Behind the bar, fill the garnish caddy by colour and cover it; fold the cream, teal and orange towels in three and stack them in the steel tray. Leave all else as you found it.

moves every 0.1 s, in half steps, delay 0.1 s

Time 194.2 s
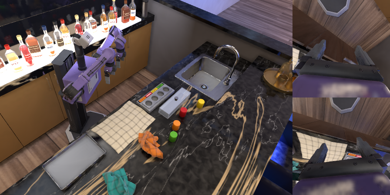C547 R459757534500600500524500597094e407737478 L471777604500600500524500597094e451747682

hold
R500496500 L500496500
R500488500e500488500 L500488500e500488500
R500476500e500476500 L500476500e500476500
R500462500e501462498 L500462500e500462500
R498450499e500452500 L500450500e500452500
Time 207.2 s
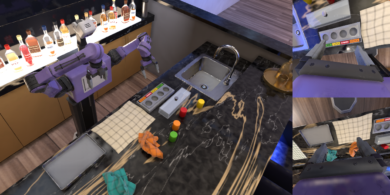C547 R451707469500600500566500575094e379687443 L534746539533594487415523453094e516725624

L530514507481458498500
L532514506481458498500
L532514506481460498500
L532514506480460500500
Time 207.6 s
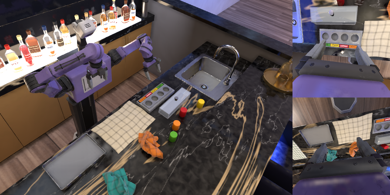C547 R451707469500600500566500575094e379687443 L539748540537592486429518432094e516729626

L532514506480460500500
L531514505480462500500
L529514504483464499500
L523510504486472498500
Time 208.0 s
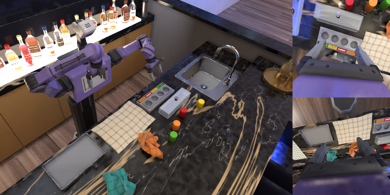C547 R451707469500600500566500575094e379687443 L545751541540590484449508414094e515733627

L516508503489480500500
hold
hold
L501500498500498500500
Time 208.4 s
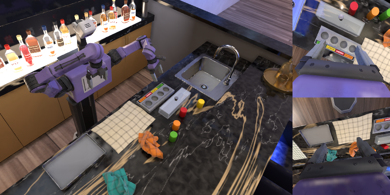C547 R451707469500600500566500575094e379687443 L547752542542589483457504410094e515734628

hold
hold
hold
L519506498499500497500
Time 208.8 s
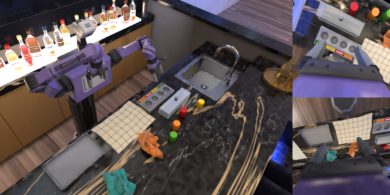C547 R451707469500600500566500575094e379687443 L547752541542589484457504410094e515734628

L540514494496498494500
L570524490493498490500
L593532485492496488500
L604538484493496486500
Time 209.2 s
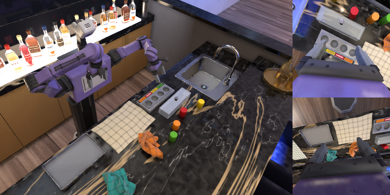C547 R451707469500600500566500575094e379687443 L555755540545587482458503409094e515735628

L609542483493496486500
L607544483491496485500
L606544484491496487497
L606544484491496485500
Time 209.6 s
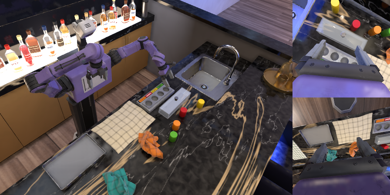C547 R451707469500600500566500575094e379687443 L572762538552583480461503408094e517735626

L606546484493498486500
L606546484493498486500
L603548485492498488500e520500470
L603548485492498488500
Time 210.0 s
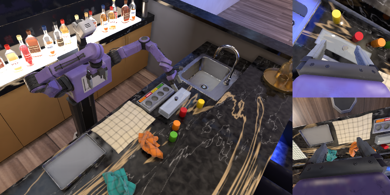C547 R451707469500600500566500575094e379687443 L590769535558578478462502407091e519733622

L602552487492498488497
L602552487492498488500
L600554488494498489497
L598554487494500489500
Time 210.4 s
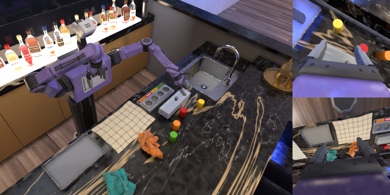C547 R451707469500600500566500575094e379687443 L607778533563574476464500407087e523733616

L596556487494500489500
L591554489494500489500
L583550492496500489500
L565540492497500492500
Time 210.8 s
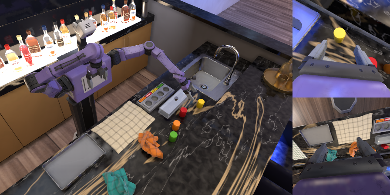C547 R451707469500600500566500575094e379687443 L625789531568569474464500407087e529735604

L548528496498500495497
L526516496497500497497
L512506499
hold
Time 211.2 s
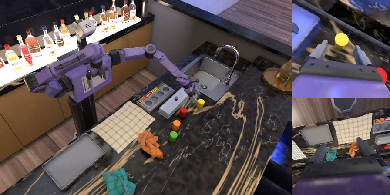C547 R451707468500600500566500575094e379687443 L631793530569567473464500407084e531737599

hold
hold
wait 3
L506508496
L514518493500500500497
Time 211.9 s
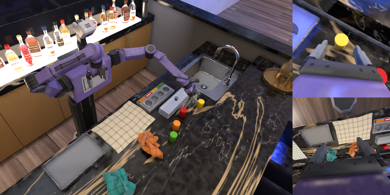C547 R451707469500600500566500575094e379687443 L631793530569567473464500407084e531737598

L525530489
L533538486500500500497
L538544484
L540546485
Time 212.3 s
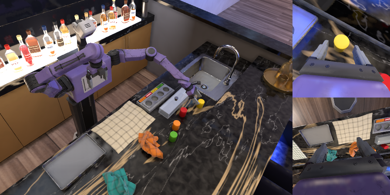C547 R451707469500600500566500575094e380687443 L635798529569567473464499407078e532739594

L537542486
L532538488501500498497
L525530489
L519522493
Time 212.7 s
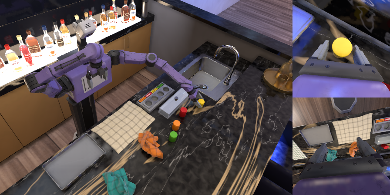C547 R451707469500600500566500575094e379687443 L641805526569567473464500407075e533745583

L511512496
hold
hold
hold
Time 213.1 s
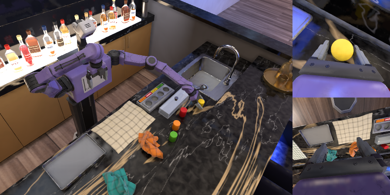C547 R451707469500600500566500575094e379687443 L643807526569567473464500407075e533749578

L500498500500498500494
hold
L500500500500500500494
L500500500
L500500500500500500494
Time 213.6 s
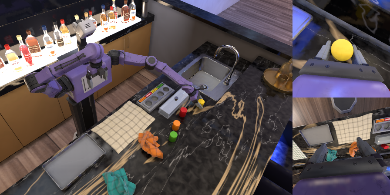C547 R451707469500600500566500575094e379687443 L643807526570567473464500407063e533749578

hold
L500500500500500500494
hold
hold
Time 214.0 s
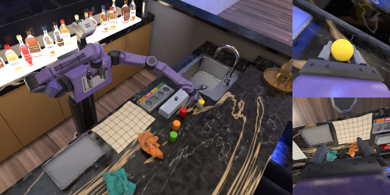C547 R451707469500600500566500575094e380687443 L643807526569567473464500407056e533749578

hold
L497482501500500500494
L495460502
L488432503
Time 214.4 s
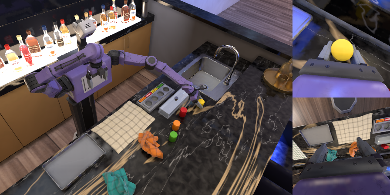C547 R451707468500600500566500575094e379687443 L643805526569567473464500407056e533747579

L478414505
L465406510
L455408512
L442418517
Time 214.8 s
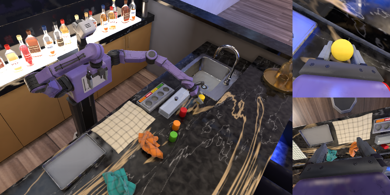C547 R451707469500600500566500575094e380687443 L640792527570567473464500407056e533740586

L432428520
L421438524
L414448525
L407466526
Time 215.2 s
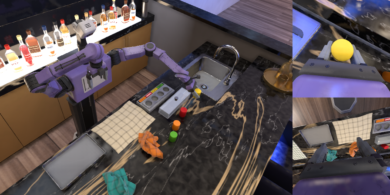C547 R451707469500600500566500575094e380687443 L628781530570567473464500407056e530733600

L403480524
L401492525
L401498525
L399502524
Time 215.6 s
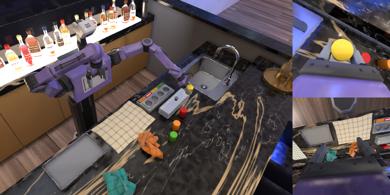C547 R451707469500600500566500575094e380687443 L612777534570566473464500407056e524733614

L399502524
L399504524
L399504524
L401504525
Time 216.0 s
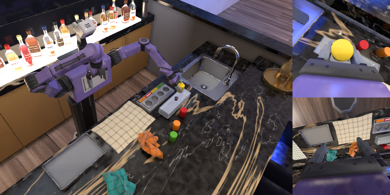C547 R451707469500600500566500575094e380687443 L596777538570566473464500407056e518739626

L400506527
L402514528
L404524527
L414540525e450542539
